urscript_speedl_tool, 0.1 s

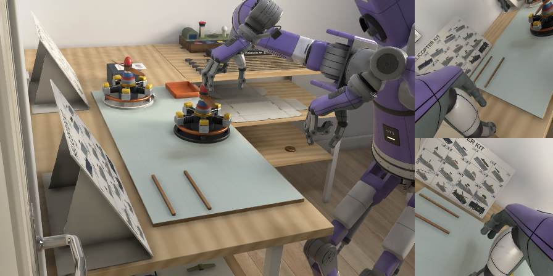R 74 442 1275, 0 100 0, -96 0 -29, 70, tips 15 4 124, 23 89 126, 6 89 125, -10 41 66. L 283 461 996, 0 100 0, 98 0 -20, 18, tips 15 -25 125, 15 -70 126, 6 -44 74, -10 -40 66. Base. Camera 675, 2 43 90, 100 -6 0

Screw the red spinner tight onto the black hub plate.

speedl(in_tool([0.014, 0.004, -0.001, 0.00, 0.00, 0.00]), a=5) # right
rq_move(69) # right
set_thumb([0.000, 0.000, 0.000]) # right
set_index([0.000, 0.000, 0.000]) # right
set_middle([0.000, 0.000, 0.000]) # right
set_ring([0.000, 0.000, 0.000]) # right
speedl(in_tool([0.000, 0.000, 0.000, 0.00, 0.00, 0.00]), a=5) # left
rq_move(209) # left
set_thumb([0.000, 0.000, 0.000]) # left
set_index([0.000, 0.000, 0.000]) # left
set_middle([0.000, 0.000, 0.000]) # left
set_ring([0.000, 0.000, 0.000]) # left
set_base([0.000, 0.000, 0.00])
